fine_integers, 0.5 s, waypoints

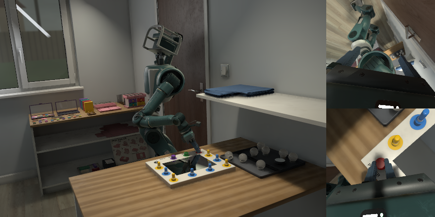R 129 -533 40, 48 -12 -87, -24 -97 1, 22. L 101 362 418, 14 -57 -81, 84 -37 40, 110. Base. Camera -270 -2020 618, 14 97 -21, 99 -15 -6
12872,-53320,3969,29521,-3485,7727,2239,10129,36185,41792,21909,12772,-2318,11000,0,0,0

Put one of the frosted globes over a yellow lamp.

12898,-53331,4419,29523,-3484,7727,3439,10132,36191,41759,21906,12773,-2321,11000,6,-23,0
